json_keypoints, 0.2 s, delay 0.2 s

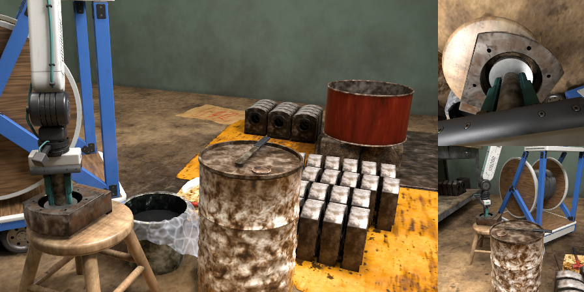R 112 -629 346, 0 0 -100, -98 20 0, 30. Camera 68 -1653 807, 39 86 -32, 91 -41 2
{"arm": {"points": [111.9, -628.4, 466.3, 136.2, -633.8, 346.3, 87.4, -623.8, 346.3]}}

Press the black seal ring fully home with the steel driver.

{"arm": {"points": [112.5, -626.8, 448.8, 131.8, -631.1, 328.8, 93.0, -623.1, 328.8]}}
